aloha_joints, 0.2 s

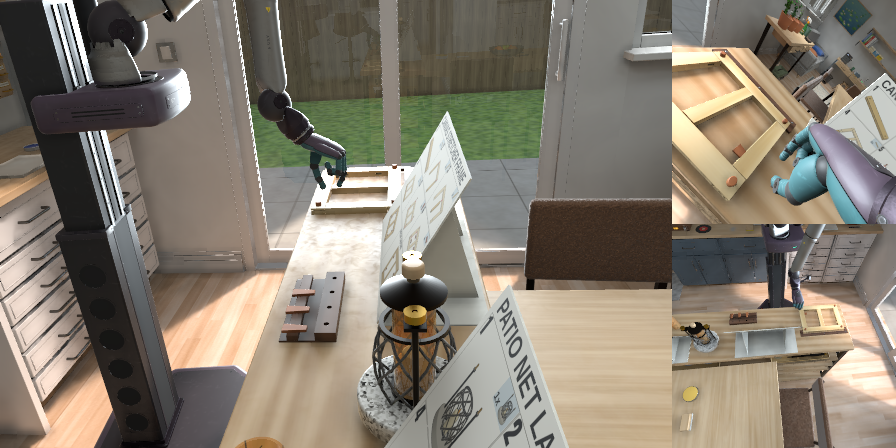R joints -27 65 -21 119 -13 -40 29, 475 57 92, 1 -2 -100, 99 12 0, 13, tips 15 27 124, 15 67 125, 7 44 72, -10 40 65, -22 40 58. Torso joints 917. Base. Camera 518 -1178 552, -3 91 -42, 100 0 -7
[-0.478, 1.138, -0.375, 2.082, -0.221, -0.704, 0.515, 0.14, 0.015, 0.027, 0.124, 0.015, 0.067, 0.125, 0.007, 0.044, 0.072, -0.010, 0.040, 0.065, -0.022, 0.040, 0.058, 0.917, 0.000, 0.000, 0.000]

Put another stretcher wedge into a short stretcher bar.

[-0.273, 1.133, -0.433, 2.101, -0.604, -0.863, 0.473, 0.14, 0.015, 0.027, 0.124, 0.015, 0.066, 0.125, 0.007, 0.044, 0.074, -0.010, 0.041, 0.065, -0.021, 0.040, 0.059, 0.917, 0.000, 0.000, 0.000]
